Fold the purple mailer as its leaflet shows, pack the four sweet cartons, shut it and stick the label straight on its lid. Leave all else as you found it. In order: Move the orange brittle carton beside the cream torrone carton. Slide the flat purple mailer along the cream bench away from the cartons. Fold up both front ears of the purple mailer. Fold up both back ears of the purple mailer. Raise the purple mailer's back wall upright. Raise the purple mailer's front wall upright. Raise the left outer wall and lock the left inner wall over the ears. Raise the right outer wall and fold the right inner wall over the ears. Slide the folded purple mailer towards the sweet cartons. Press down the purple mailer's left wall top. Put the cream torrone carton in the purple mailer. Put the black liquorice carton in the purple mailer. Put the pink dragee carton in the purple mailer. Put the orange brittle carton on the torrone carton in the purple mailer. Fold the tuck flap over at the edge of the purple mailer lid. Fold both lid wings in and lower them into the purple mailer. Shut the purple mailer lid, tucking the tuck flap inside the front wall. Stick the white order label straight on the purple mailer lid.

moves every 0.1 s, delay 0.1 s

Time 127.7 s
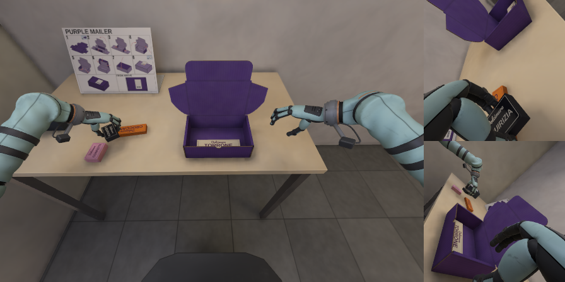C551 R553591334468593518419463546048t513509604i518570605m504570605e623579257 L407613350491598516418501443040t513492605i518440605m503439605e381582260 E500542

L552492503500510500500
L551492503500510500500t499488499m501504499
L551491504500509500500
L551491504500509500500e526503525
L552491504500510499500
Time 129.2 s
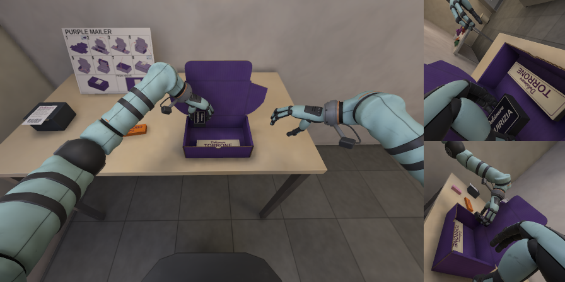C551 R553591334467593518419463546048t513509604i518570605m504570605e622579256 L490607360499599516400499496040t513492605i518440605m504439605e427577295 E500542

L501534499
L498534498
L498529498
L499520499
L499510499
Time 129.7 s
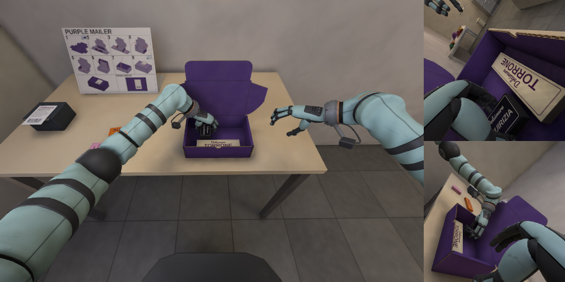C551 R553591334467593518419463545048t513509604i518570605m504570605e622579256 L493625360500599515400500499040t513492605i518440605m504439605e433584293 E500542

L499503499
hold
hold
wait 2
L498498499
L497498499
